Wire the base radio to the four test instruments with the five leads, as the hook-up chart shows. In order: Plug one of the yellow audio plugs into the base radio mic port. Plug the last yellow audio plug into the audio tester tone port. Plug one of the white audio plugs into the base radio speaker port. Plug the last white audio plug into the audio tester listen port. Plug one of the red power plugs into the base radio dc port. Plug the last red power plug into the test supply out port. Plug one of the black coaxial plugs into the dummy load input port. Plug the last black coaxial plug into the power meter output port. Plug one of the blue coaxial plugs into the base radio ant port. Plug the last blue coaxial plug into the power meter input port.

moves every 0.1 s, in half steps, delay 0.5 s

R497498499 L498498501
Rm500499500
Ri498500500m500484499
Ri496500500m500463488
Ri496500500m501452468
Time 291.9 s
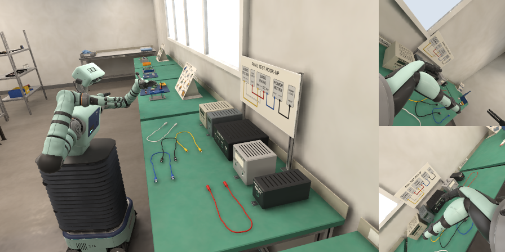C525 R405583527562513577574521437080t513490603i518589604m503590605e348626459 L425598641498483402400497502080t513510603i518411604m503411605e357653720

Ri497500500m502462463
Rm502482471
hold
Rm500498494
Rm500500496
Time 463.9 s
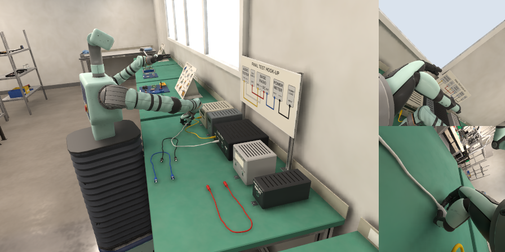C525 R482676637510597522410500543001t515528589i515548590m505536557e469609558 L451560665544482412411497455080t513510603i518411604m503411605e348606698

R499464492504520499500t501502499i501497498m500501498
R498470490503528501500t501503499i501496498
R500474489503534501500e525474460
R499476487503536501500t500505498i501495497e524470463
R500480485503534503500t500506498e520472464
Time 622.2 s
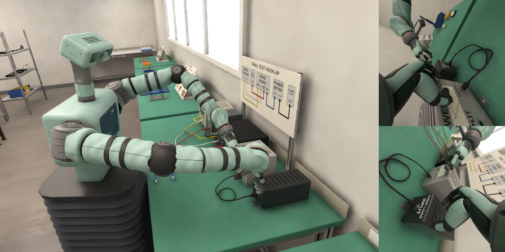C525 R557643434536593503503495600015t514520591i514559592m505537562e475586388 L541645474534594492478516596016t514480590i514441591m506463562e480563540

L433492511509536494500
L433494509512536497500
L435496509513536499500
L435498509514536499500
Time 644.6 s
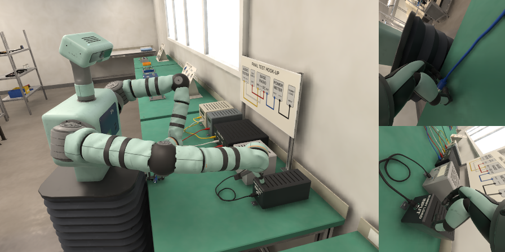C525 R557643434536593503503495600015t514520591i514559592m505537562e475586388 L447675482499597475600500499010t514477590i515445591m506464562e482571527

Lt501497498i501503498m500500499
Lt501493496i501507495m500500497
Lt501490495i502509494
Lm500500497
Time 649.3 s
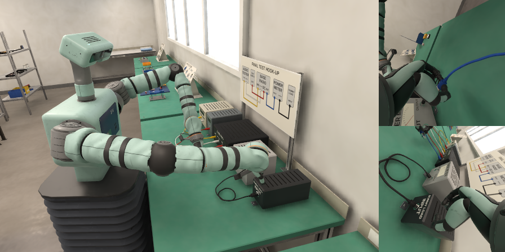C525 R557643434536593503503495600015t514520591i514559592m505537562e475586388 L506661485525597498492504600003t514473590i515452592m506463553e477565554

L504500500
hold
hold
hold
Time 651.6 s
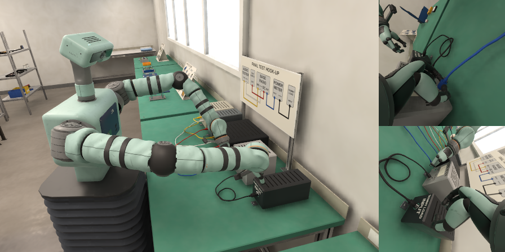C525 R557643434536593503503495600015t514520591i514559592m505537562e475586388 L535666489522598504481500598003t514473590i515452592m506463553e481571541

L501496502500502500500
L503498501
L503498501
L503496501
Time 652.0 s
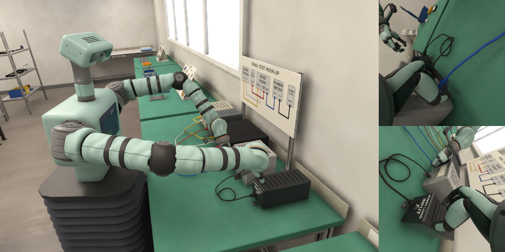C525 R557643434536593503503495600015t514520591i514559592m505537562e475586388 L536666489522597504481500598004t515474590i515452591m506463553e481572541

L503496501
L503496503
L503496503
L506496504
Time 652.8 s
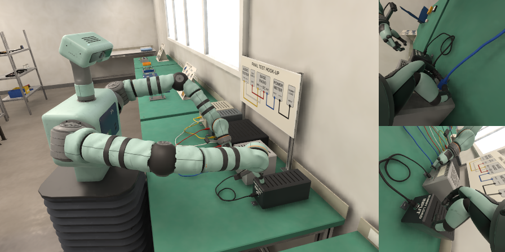C525 R557643434536593503503495600015t514520591i514559592m505537562e475586388 L537666489522598504482500598004t516474590i516452591m506463553e481573540

L505500507t501483492i504516489
L506498509t501482491i504517488
L508494510
L510492509t501483492i504518487
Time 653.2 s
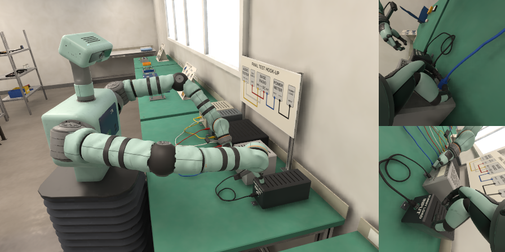C525 R557643434536593503503495600015t514520591i514559592m505537562e475586388 L538666489522598504482500598004t516474590i516452591m506463553e482573540

L511492506
L510496504
L512498504
L513500506
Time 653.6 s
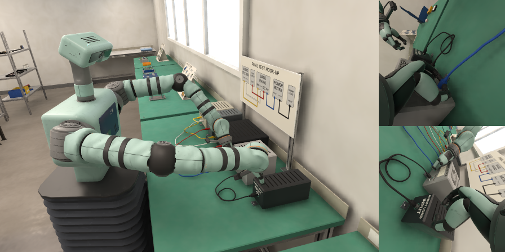C525 R557643434536593503503495600015t514520591i514559592m505537562e475586388 L538666490522598504482500598003t516472590i515452591m506463553e482573540

L513500510
L511498511
L509496512t500483490i503518488
L511494511
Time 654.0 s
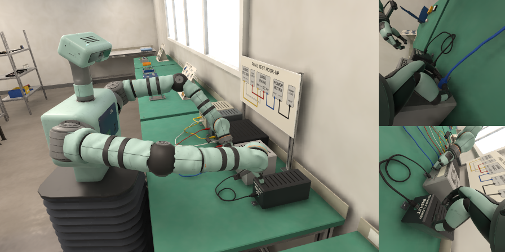C525 R556643434536593503503495600015t514520591i514559592m505537562e475586389 L539666490522598504482500598003t517472590i516452591m506463553e482574539

L514494507
L514496507
hold
L512498508
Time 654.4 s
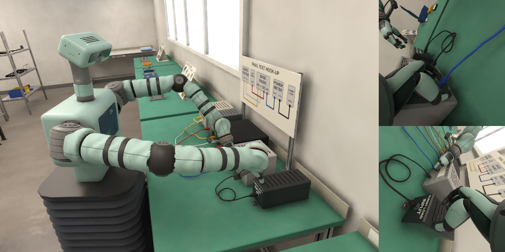C525 R556643434536593504503495600015t514520591i514559592m505537562e475586389 L540666490522597504482500598002t517472590i516451591m506463553e482574539

hold
hold
hold
L504496505
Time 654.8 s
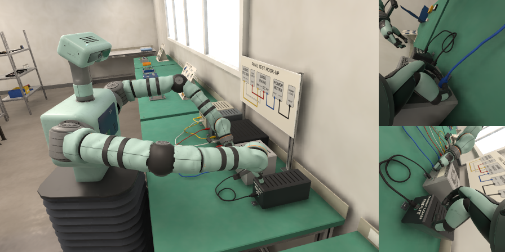C525 R556643434536593503503495600015t514520591i514559592m505537562e475586389 L540666490523597504482500598002t518472589i516451592m506463553e482575539

L497496503
L494496500
L492496501
L489496500
L489496500
hold
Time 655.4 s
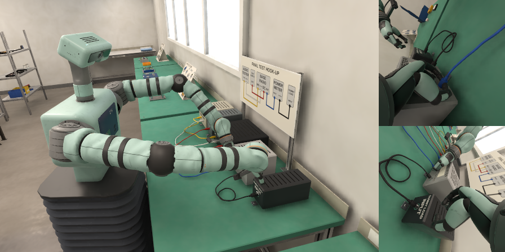C525 R557643434536593503503495600015t514520591i514559592m505537562e475586389 L540666490522597504482500598002t517472589i516451592m506463553e482574540

hold
L500494500
L507494502
L507496502
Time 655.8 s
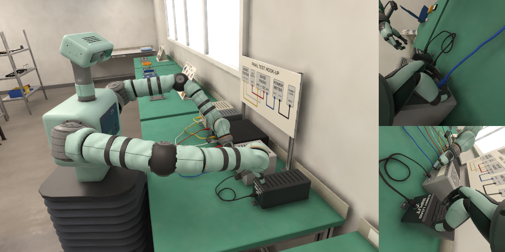C525 R557644434535593503503495600015t514520591i514559592m505537562e475586388 L539666490522597504482500598002t515472590i516451592m506463553e482573540

Lt501487493i502514491
L501496502t500495498i500505498
L498496501t499500500i500499500
Lt499501500
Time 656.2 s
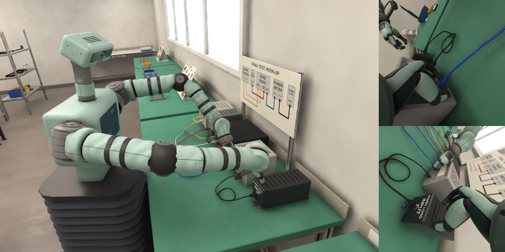C525 R557643434536593503503495600015t514520591i514559592m505537562e475586388 L539666490522598504482500598002t516472590i516451592m506463553e482573540

Lt499502500i500499500
Lt500502500i500498500
L498494501t499506500i499494499m500500501
L496482501t499508502i499491499m500501505
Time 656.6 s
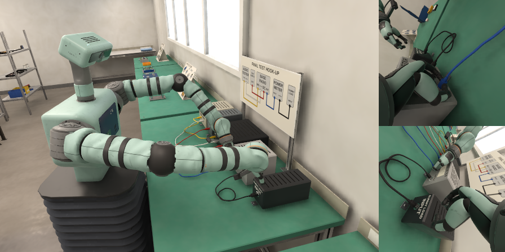C525 R557643434536593503503495600015t514520591i514559592m505537562e475586388 L539666490522597504482500598004t516473590i515450592m506463553e482573540

L496466501499498498500t499505500i499493499m500500506
L493448505501496497500t499501500i499497500
L490436506499496496500m500500505
L488434509492496490500
L488440509486498486500m499501503
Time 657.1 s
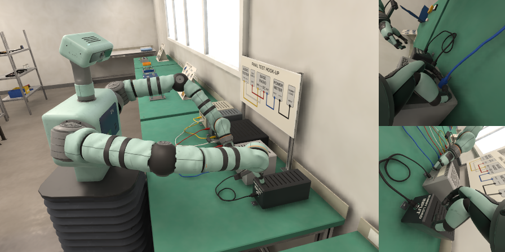C525 R557643434536593503503495600015t514520591i514559592m505537562e475586388 L540665490522597504482500598010t515477590i515446592m506463553e482572540

L491454510486498486500
L492468507490498491500
L495480504494500496500
L496488501
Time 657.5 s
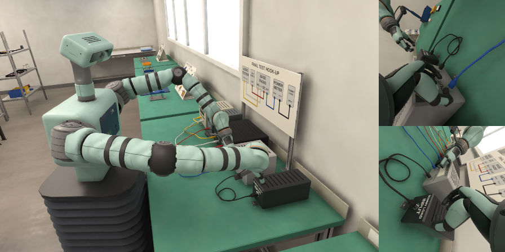C525 R557643434536593503503495600015t514520591i514559592m505537562e475586388 L539654491525597503479502598015t514480590i514441591m506463560e479562545

hold
hold
L498496501499500498500
hold
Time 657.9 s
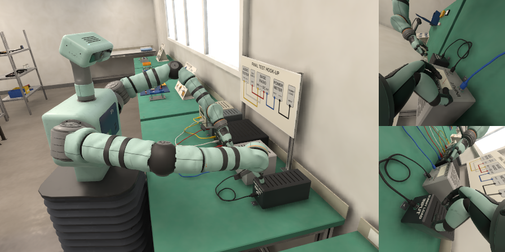C525 R557643434536593503503495600015t514520591i514559592m505537562e475586388 L537645493533594496478512597015t514480590i514441592m505464562e475560554

hold
L497498499
hold
hold
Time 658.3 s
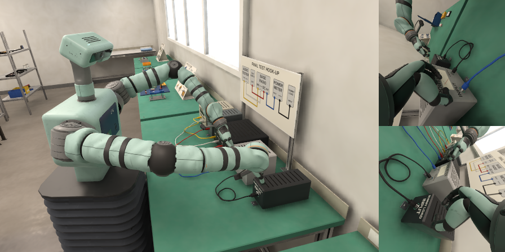C525 R557643434536593503503495600015t514520591i514559592m505537562e475586388 L537644492534594495478513597015t514480590i514441592m505464562e475560555

hold
L496496500
hold
hold
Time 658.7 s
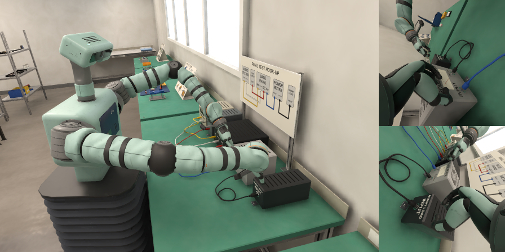C525 R557643434536593503503495600015t514520591i514559592m505537562e475586388 L537645492534594495478513597015t514480590i514441592m505464562e475561555

hold
R478490483 L487492520
R460484464501502497500 L475484544498498501500
R444480447502510495500 L463476564496490500500
R432478437505522496500 L455472576495482498500
R426476433508528499500 L453472583495478498500
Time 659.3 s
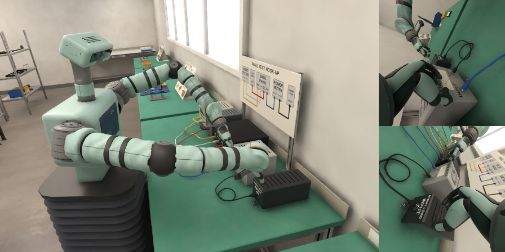C525 R557643434536593503503495600015t514520591i514559592m505537562e475586388 L537644492534594495478513597015t514480590i514441592m505464562e475561555

R428474432511528500500 L454472585496476500500
R430476431510530503500 L456472584497476503500
R430478433508530503500 L458474583497476503500
R430478431506530504500 L457474586497474503500
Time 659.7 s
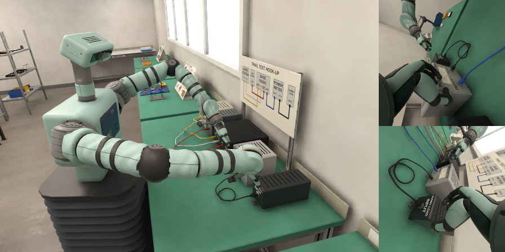C525 R548641425538592502509494599015t514520591i514559592m505537562e466579369 L532641503535594495473515595015t514480590i514441592m505464562e467557569

R433478434506528504500 L457474582500476504500
R449482453506522504500 L468480560501482502500
R467488470503514503500 L481486538501488502500
R476492477501510502500 L488490529501492502500
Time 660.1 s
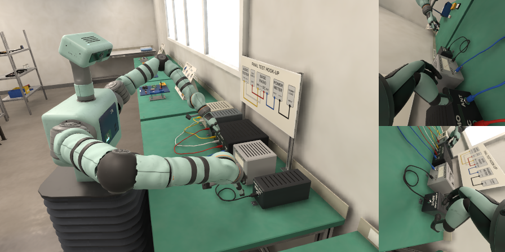C525 R533636410539592499532487594015t514520591i514559592m505537562e450569352 L522635522536593498457518588015t514480590i514441592m505464562e451553583

R480492478501510502500 L489490528500492500500
R479490478501510502500 L487490527500492500500
R475488480501508502500 L482488526501492502500e467514520
R461486468503514501500 L476482542501488502500e442532534
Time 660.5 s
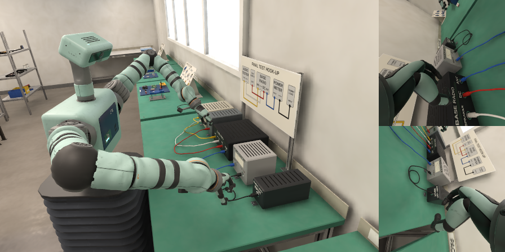C525 R521632398537593496549484586015t514520591i514559592m505537562e438561346 L514631537535594502444519580015t514480590i514441592m505464562e439548589

R443484449505524502500e428494477 L459476566499482503500e404550546
R433472440505528502500e404506469 L454470570499480503500e395554546
R429476435503530501500e396520470 L462480556499484503500
R440480440503528501500 L480486536498490501500
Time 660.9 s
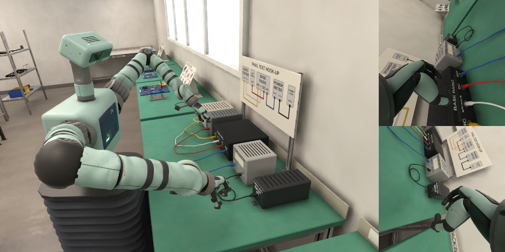C525 R516630393535593495555484582015t514520591i514559592m505537562e432557345 L512629543534594504439519577015t514480590i514441592m505464562e434548591

R457486452503522501500 L494494513500496500500
R476492471501512502500
R491496488501504502500
hold
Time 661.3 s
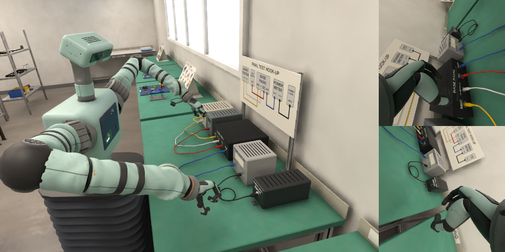C525 R504627382533594492569482571015t514520591i514559592m505537562e413558339 L505626555532594508429518568015t514480590i514441592m505464562e414559600

hold
hold
hold
hold
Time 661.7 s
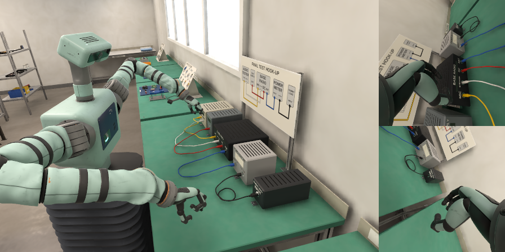C525 R496625373532594489577481561015t514520591i514559592m505537562e402560338 L503625558532594509427518566015t514480590i514441592m505464562e412560600

R499498498
hold
hold
hold
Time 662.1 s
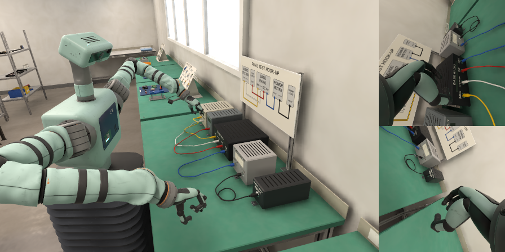C525 R496625373531594489577481560015t514520591i514559592m505537562e402560338 L503625558532594509427518566015t514480590i514441592m505464562e412560600

hold
hold
hold
hold
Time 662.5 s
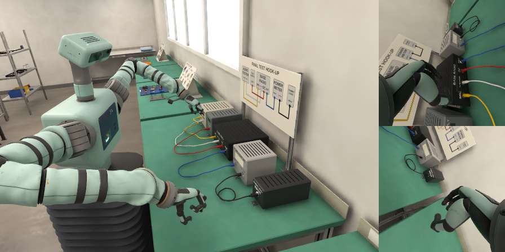C525 R496625373531594489577481560015t514520591i514559592m505537562e402560338 L504625558532594509427518566015t514480590i514441592m505464562e412560600

hold
hold
hold
hold
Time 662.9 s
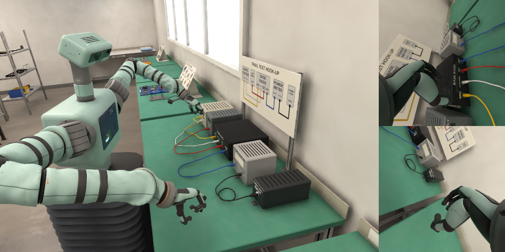C525 R496625373531594489577481560015t514520591i514559592m505537562e402560338 L503625558532594509427518566015t514480590i514441592m505464562e412560600

hold
hold
hold
hold
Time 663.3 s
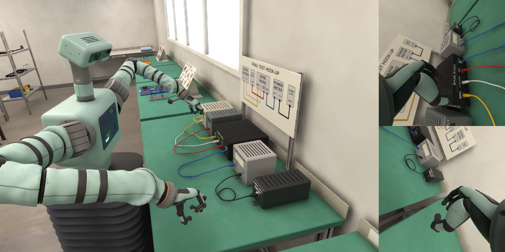C525 R496625373531594489577481560015t514520591i514559592m505537562e402560338 L503625558532594509427518566015t514480590i514441592m505464562e412560600

done
